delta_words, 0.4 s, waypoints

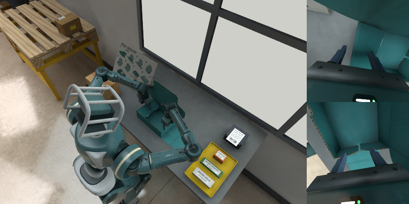R 97 1149 694, 0 100 1, 71 -1 70, 69. L -58 1151 867, 9 99 10, 70 0 -72, 67. Base. Camera 1234, 0 79 61, 100 1 0

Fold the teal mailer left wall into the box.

R right 1 down 10 tipaway 0 close 1 L right 8 down 47 away 14 tipaway 8 tipright 8 close 21 B500500500
